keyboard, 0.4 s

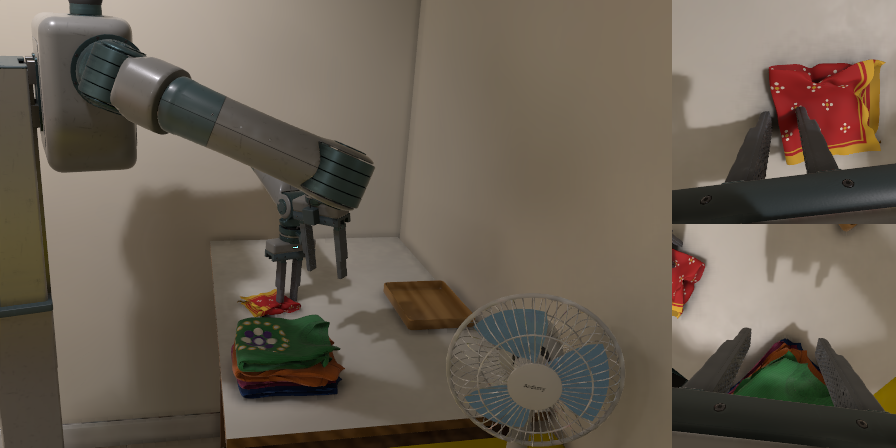R 9 567 1378, 14 99 3, 78 -9 -62, 80. L -93 744 1592, -4 100 -3, -82 -5 -57, 31. Base. Camera 1539, 2 32 95, 100 -5 0

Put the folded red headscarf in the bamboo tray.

L> a2 s1 x4
